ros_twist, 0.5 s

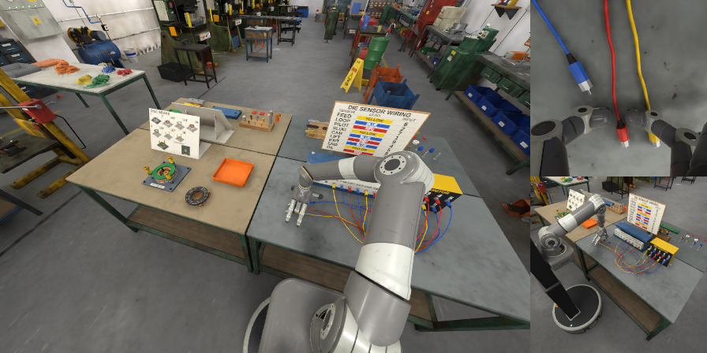R 610 149 12, 0 0 -100, -99 14 0, 18, tips 0 -22 158, 30 125 156, 0 19 160, -30 125 157. Base. Camera 16 179 888, 64 19 -74, 29 -96 0

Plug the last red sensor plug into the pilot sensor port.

twist: {linear: {x: -0.006, y: 0.031, z: -0.019}, angular: {x: 0.00, y: 0.00, z: 0.00}}
gripper: {position: 0.018}
thumb: {thumb_x: 0.000, thumb_y: 0.000, thumb_z: 0.000}
index: {index_x: 0.000, index_y: 0.000, index_z: 0.000}
middle: {middle_x: 0.000, middle_y: 0.000, middle_z: 0.000}
ring: {ring_x: 0.000, ring_y: 0.000, ring_z: 0.000}
cmd_vel: {linear: {x: 0.000, y: 0.000}, angular: {z: 0.000}}
